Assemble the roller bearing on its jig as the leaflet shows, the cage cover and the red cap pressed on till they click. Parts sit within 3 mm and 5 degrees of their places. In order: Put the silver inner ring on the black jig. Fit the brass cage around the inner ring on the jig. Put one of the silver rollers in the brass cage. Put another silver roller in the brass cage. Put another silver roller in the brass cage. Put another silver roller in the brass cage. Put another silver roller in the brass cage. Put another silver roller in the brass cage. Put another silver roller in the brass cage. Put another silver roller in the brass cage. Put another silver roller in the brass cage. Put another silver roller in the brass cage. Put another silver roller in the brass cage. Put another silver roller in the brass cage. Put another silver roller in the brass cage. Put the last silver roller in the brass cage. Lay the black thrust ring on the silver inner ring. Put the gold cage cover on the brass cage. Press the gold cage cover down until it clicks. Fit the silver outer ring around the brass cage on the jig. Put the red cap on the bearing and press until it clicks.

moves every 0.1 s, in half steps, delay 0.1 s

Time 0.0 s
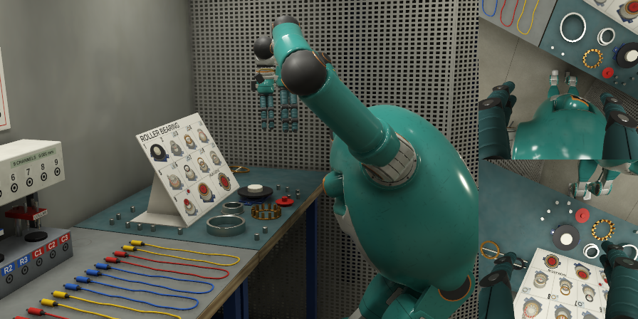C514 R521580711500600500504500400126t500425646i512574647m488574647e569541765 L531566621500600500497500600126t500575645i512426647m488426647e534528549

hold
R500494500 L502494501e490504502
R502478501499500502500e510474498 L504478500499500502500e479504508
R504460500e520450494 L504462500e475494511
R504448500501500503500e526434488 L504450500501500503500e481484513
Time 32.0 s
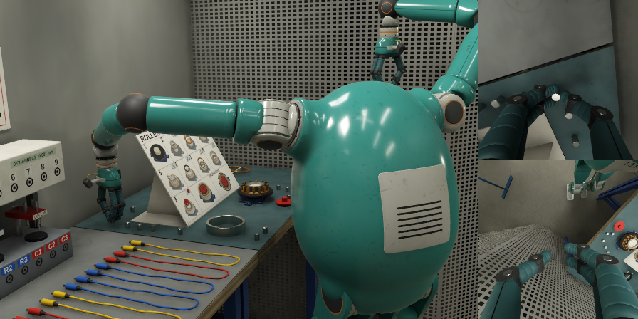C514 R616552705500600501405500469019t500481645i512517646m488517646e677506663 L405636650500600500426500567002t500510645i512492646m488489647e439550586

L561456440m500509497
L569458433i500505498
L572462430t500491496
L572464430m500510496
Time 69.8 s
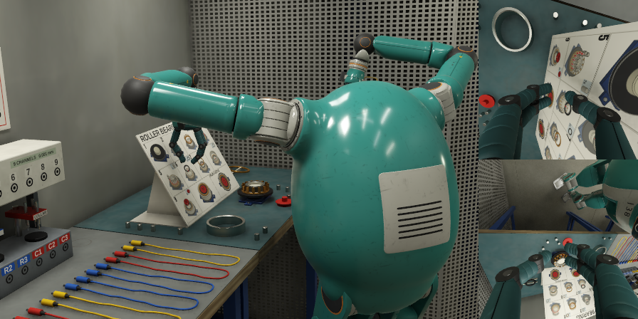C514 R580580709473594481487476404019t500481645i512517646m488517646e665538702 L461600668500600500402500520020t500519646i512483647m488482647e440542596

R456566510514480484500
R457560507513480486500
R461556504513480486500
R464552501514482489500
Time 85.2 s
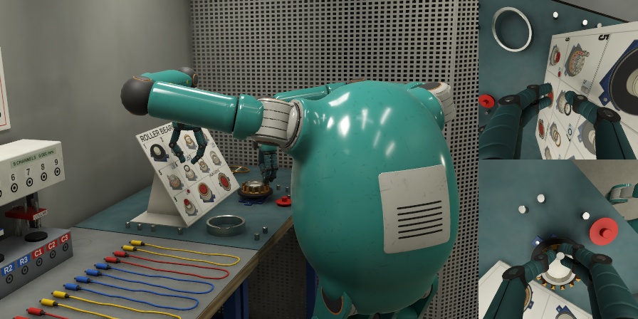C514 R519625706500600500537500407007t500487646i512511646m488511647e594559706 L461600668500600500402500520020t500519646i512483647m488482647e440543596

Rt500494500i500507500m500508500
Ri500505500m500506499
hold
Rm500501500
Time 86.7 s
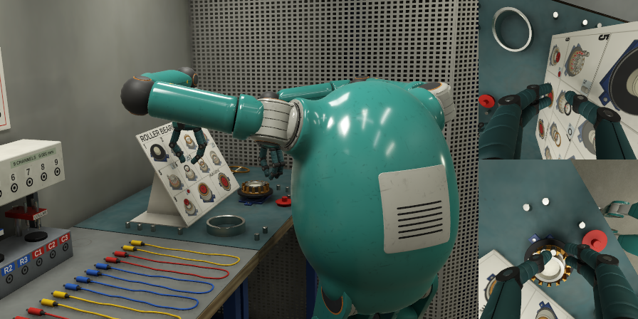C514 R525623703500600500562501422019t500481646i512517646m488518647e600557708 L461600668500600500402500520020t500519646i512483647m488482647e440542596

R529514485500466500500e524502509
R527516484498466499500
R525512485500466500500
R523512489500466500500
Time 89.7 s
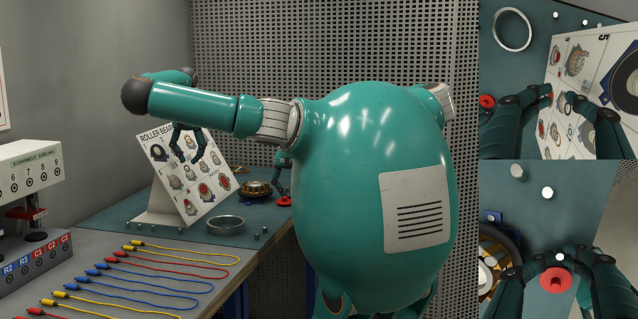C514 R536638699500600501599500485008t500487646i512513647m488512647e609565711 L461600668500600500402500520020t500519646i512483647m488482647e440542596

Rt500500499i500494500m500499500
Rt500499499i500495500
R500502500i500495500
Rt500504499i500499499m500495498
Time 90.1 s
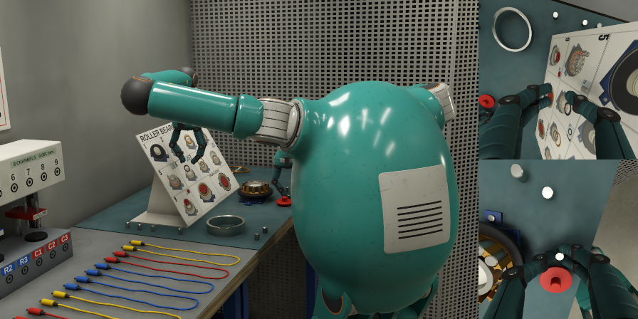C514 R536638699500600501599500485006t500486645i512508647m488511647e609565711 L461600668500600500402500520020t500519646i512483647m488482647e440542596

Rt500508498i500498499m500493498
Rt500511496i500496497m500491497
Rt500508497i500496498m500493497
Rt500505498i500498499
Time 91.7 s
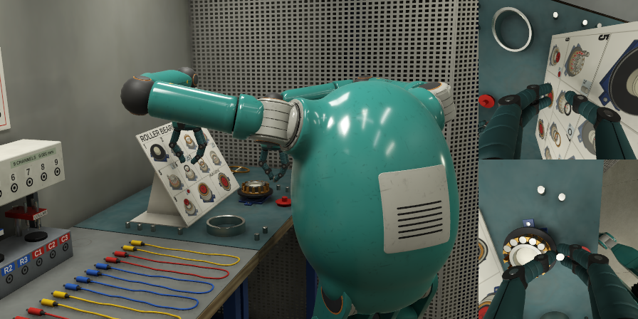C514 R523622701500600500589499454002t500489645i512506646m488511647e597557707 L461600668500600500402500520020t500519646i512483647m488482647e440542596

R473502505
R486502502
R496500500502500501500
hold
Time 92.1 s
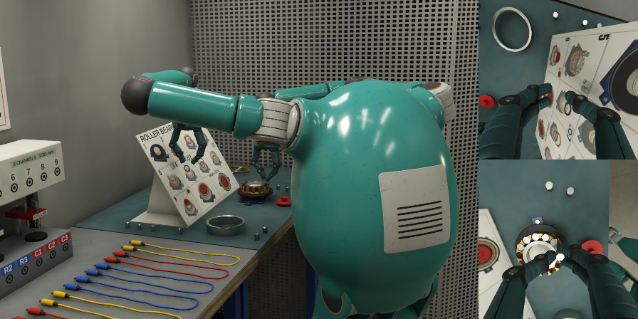C514 R519622702500600500588500452002t500489645i512506646m488511647e594558706 L461600668500600500402500520020t500519646i512483647m488482647e440542596

hold
R500506500
R501512498
R501516498
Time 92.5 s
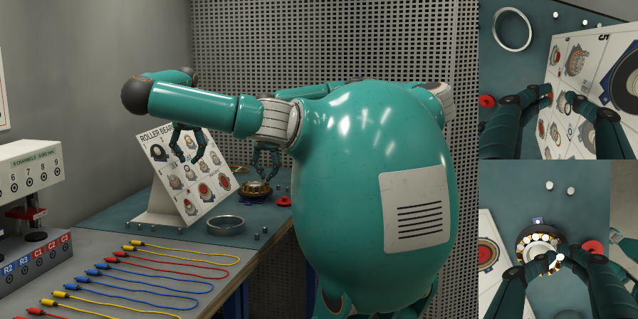C514 R519623702500600500588500452002t500489645i512506646m488511647e594558706 L461600668500600500402500520020t500519646i512483647m488482647e440542596

R500516500
R500510500
hold
hold
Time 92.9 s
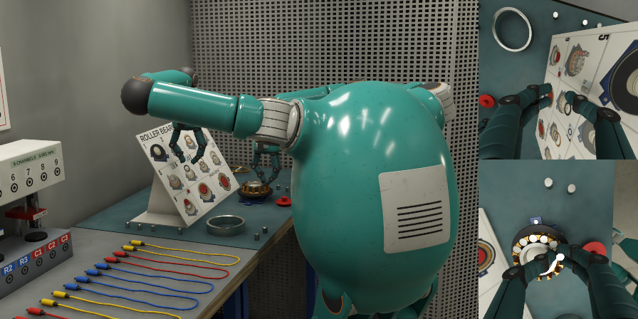C514 R519626701500600500588500452002t500489645i512506646m488511647e594560706 L461600668500600500402500520020t500519646i512483647m488482647e440542596

hold
Rt500503499i500499500m500496499
Rt500499500i500499500m500499500
Rt500498500i500502500m500501500
Rt500497500i500503500m500503500
Rt500497500i500505500m500504500
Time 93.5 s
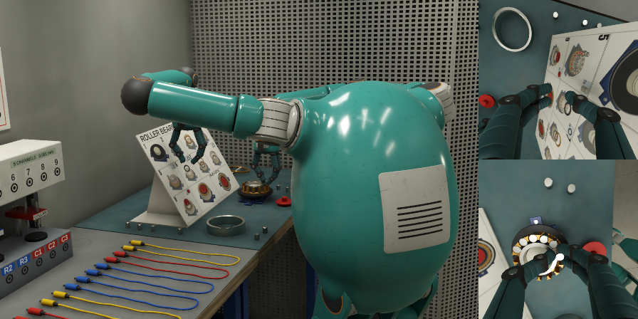C514 R519626701500600500588500452006t500487645i512507646m488512648e594560706 L461600668500600500402500520020t500519646i512483647m488482647e440542596

Rt500494500i500510500m500507499
Rt500496500m500505499
Rm500503499
Rt500499500i500503501
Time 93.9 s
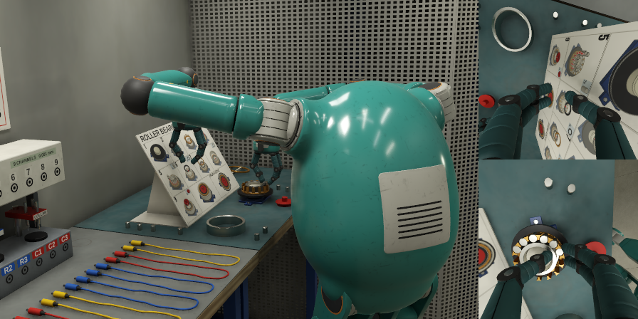C514 R519626701500600500588500452018t500482645i512516646m488518647e594560706 L461600668500600500402500520020t500519646i512483647m488482647e440542596

hold
hold
hold
R500490500
R502482501500502500500
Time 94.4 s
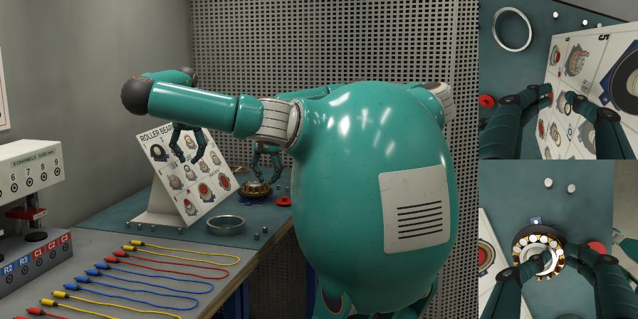C514 R519625701500600500588500452020t500481645i512518647m488518646e594559706 L461600668500600500402500520020t500519646i512483647m488482647e440542596

R508482510500516500500
R516488518500530500500e516486508
R523498526500536500500e524490511
R531508534500538500500
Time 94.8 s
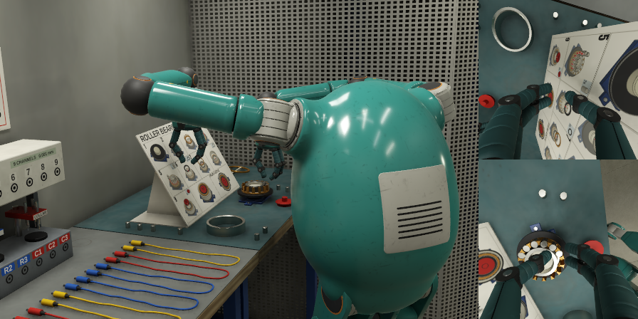C514 R522622705500600500577500436020t500481645i512518647m488518646e597557707 L461600668500600500402500520020t500519646i512483647m488482647e440542596

R533516538500538500500
R532516539500538500500
R530518536500538500500
R528518531500538500500
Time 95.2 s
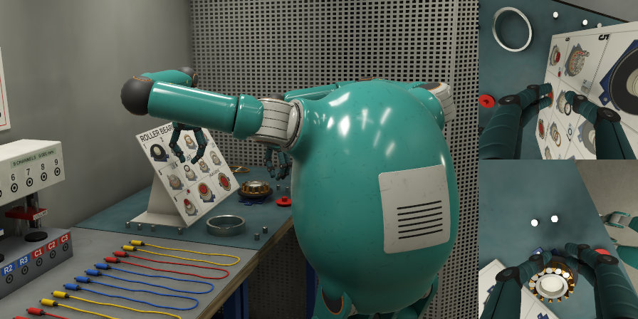C514 R529626713500600500555500417020t500481645i512518647m488518646e604559710 L461600668500600500402500520020t500519646i512483647m488482647e440542596

R525514527500538500500
R520514523500538500500
R517514521500538500500e514500504
R514514517500534500500
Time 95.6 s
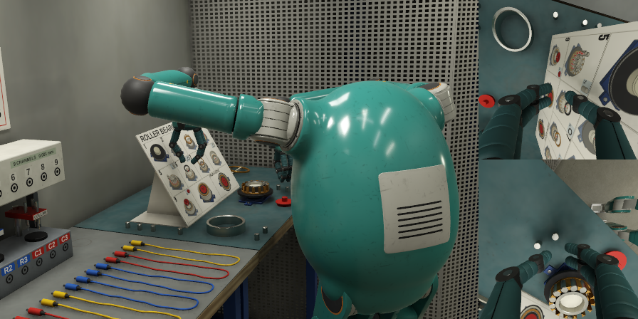C514 R534629719500600500529500404020t500481645i512518647m488518646e608560711 L461600668500600500402500520020t500519646i512483647m488482647e440543596

R510512511502522501500
R506510505
hold
R499502502
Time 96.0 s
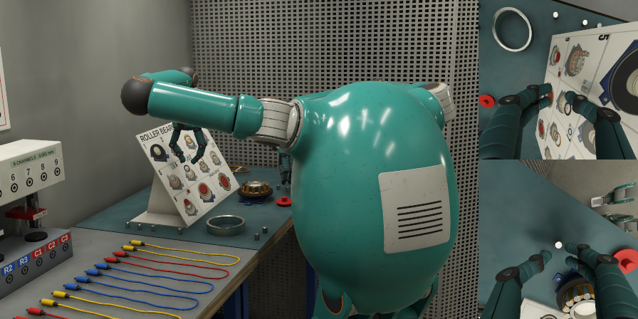C514 R536631720500600501519501402020t500481645i512518647m488518646e609561711 L461600668500600500402500520020t500519646i512483647m488482647e440543596

hold
hold
R508508502498500499500
R514516504
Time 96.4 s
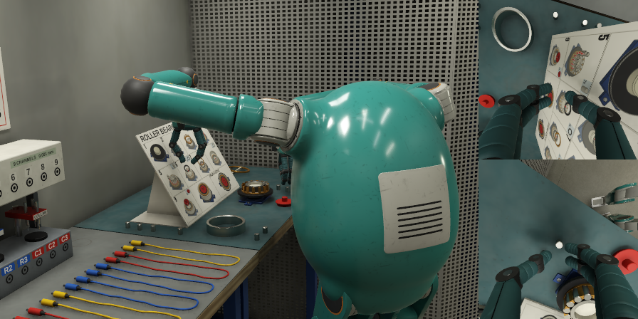C514 R536632721500600500520500402020t500481645i512518647m488518646e610562711 L461600668500600500402500520020t500519646i512483647m488482647e440543596

R512522503
R504524502
R500522500
R498516499
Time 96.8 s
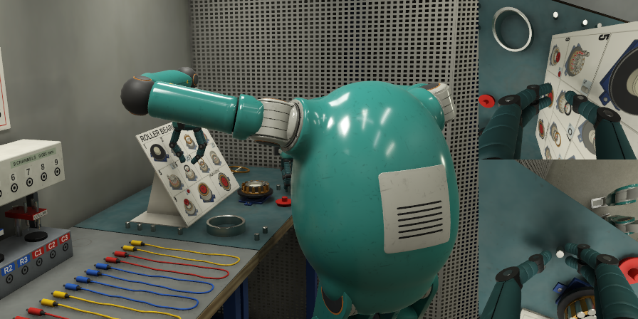C514 R537637721500600500520500402020t500481645i512518647m488518646e610564712 L461600668500600500402500520020t500519646i512483647m488482647e440543596

hold
R500502500
Rt500504500i500495500m500496500
Rt500505500
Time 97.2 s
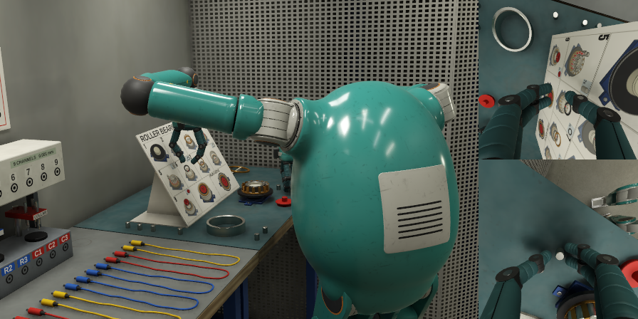C514 R537638721500600500520500402018t500482645i512517647m488518646e610565711 L461600668500600500402500520020t500519646i512483647m488482647e440543596

Rt500505500i500494500m500496500
Rt500505500i500494500m500496500
Rt500505500i500494500m500496500
Rt500505500i500494499m500496500
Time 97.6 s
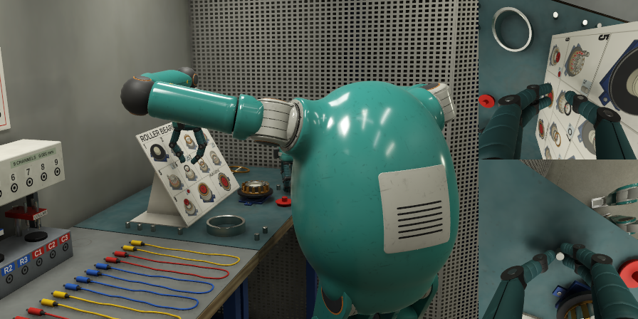C514 R537638721500600500520500402006t500488646i512510647m488513647e610565711 L461600668500600500402500520020t500519646i512483647m488482647e440543596

Rt500499500i500497500m500498500
Rt500503498i500497499m500498499
Rt500507497i500496498m500496498
Rt500510496i500494497m500494498
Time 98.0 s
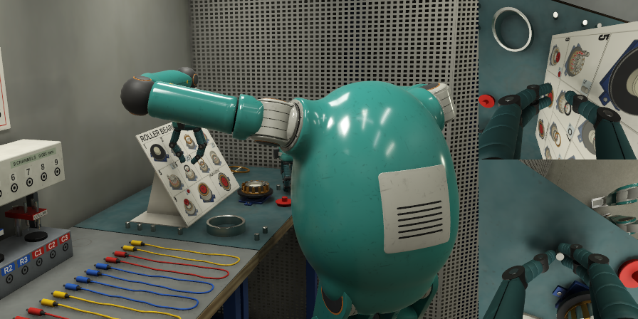C514 R537638721500600500520500402004t500489645i512508647m488512646e610565711 L461600668500600500402500520020t500519646i512483647m488482647e440543596

hold
Rm500493497
Rm500491497
hold
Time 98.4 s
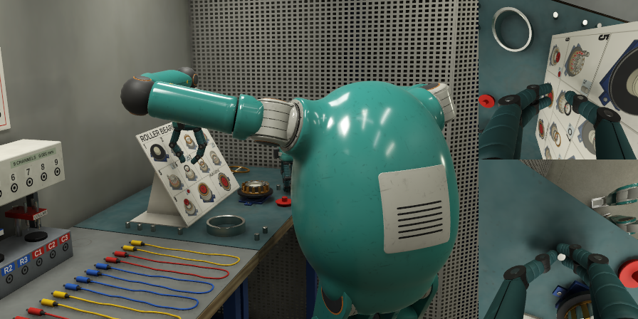C514 R537638721500600500520500402001t500491645i512506646m488512647e610565711 L461600668500600500402500520020t500519646i512483647m488482647e440543596

Ri500497499
Rt500506497i500498499m500493497
R500492500t500505498i500499500m500494497
R499482497
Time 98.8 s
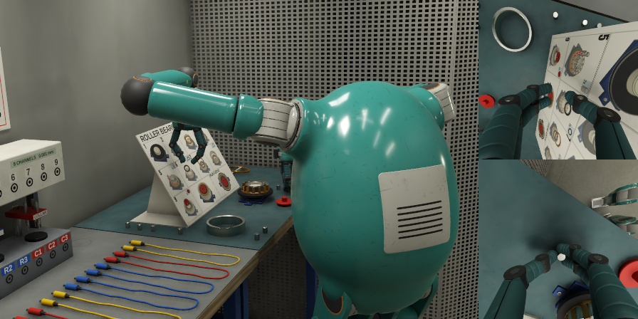C514 R537637721500600500520500402001t500491645i512506646m488512647e610565712 L461600668500600500402500520020t500519646i512483647m488482647e440543596

R487468485
R472456469
R460450453
R452448442
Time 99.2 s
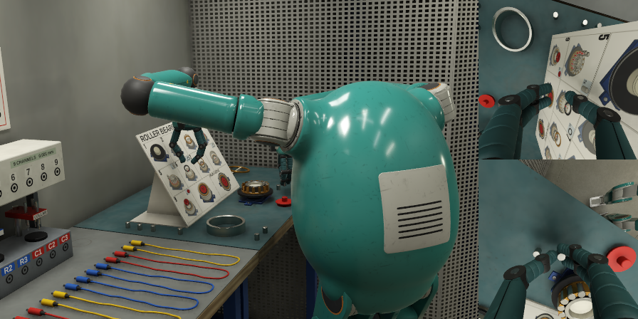C514 R532628715500600500520500402001t500491645i512506646m488512646e606560711 L461600668500600500402500520020t500519646i512483647m488482647e440543596

R447452438e452470484
R449458439e451472482
R455476446e456484480
R462490454499500502500
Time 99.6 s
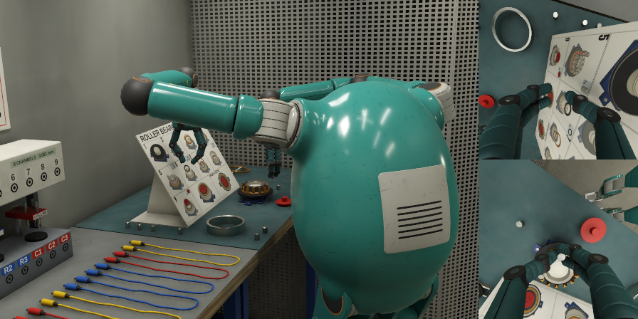C514 R521620702500600500520500402001t500491645i512506646m488512646e596555707 L461600668500600500402500520020t500519646i512483647m488482647e440543596

R474508470
R487520485
R496516494
hold
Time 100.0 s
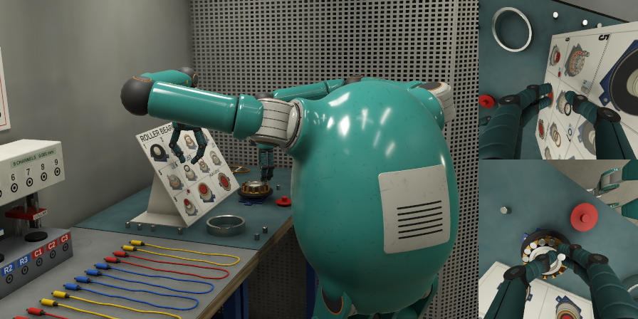C514 R518622697500600500520500402001t500491645i512506646m488512646e592557705 L461600668500600500402500520020t500519646i512483647m488482647e440543596

hold
hold
R501504503
R503510503
R504516502
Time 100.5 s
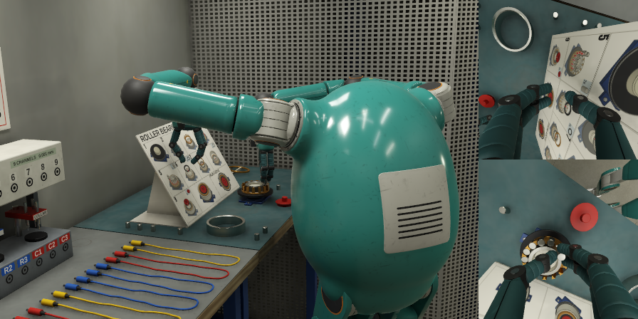C514 R518623698500600500520500402001t500491645i512506646m488512646e593557705 L461600668500600500402500520020t500519646i512483647m488482647e440543596

R502516501
R500510500
hold
hold
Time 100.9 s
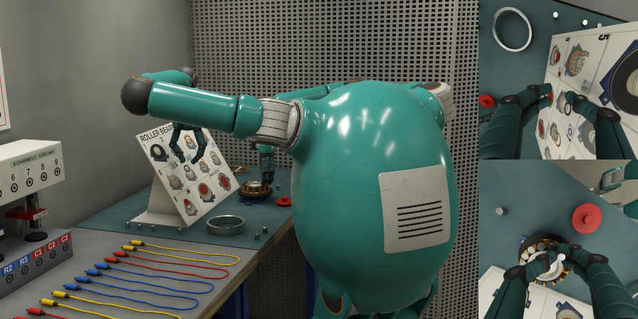C514 R518625698500600500520500402001t500491645i512506646m488512646e593559705 L461600668500600500402500520020t500519646i512483647m488482647e440543596

Rt500503499i500499500m500494498
Rt500501500i500499500m500498500
Rt500499500i500501500m500501500
Rt500498500i500503500m500502500
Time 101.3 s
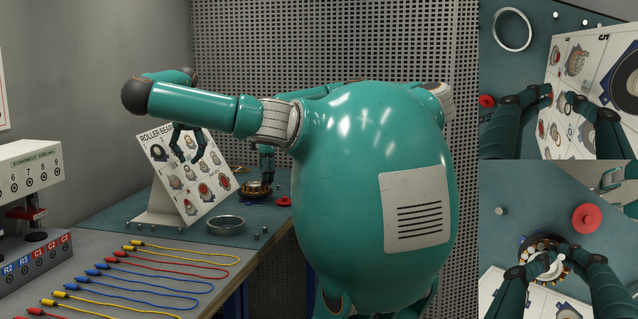C514 R518625698500600500520500402003t500489645i512506646m488513647e593559705 L461600668500600500402500520020t500519646i512483647m488482647e440543596

Rt500497500i500504500m500503500
Rt500496500i500505500m500504500
Rt500494500i500512500m500506499
Rt500495500i500509500m500504499
